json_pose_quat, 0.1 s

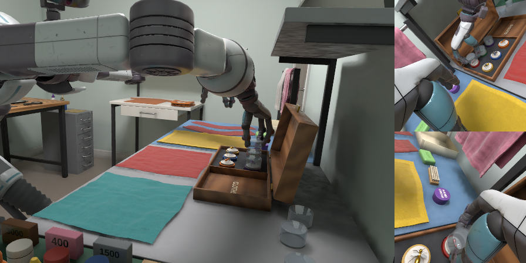R 828 147 854, 0 0 -100, 81 58 0, 42, tips 21 25 153, 30 87 155, 6 88 154. L 678 376 967, 0 0 -100, -77 64 0, 119, tips 22 14 152, 30 -130 154, 6 -130 154. Camera 648 -844 1096, -3 98 -22, 100 5 6
{"right": {"position": [0.828, 0.147, 0.854], "rotation": [0.001, -0.458, -0.889, -0.001], "gripper": 0.042, "thumb": [0.021, 0.025, 0.153], "index": [0.030, 0.087, 0.155], "middle": [0.006, 0.088, 0.154]}, "left": {"position": [0.678, 0.376, 0.967], "rotation": [0.002, -0.424, 0.906, 0.001], "gripper": 0.119, "thumb": [0.022, 0.014, 0.152], "index": [0.030, -0.130, 0.154], "middle": [0.006, -0.130, 0.154]}}

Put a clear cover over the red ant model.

{"right": {"position": [0.828, 0.147, 0.853], "gripper": 0.028, "thumb": [0.022, 0.034, 0.152], "index": [0.029, 0.081, 0.154], "middle": [0.006, 0.086, 0.154]}}
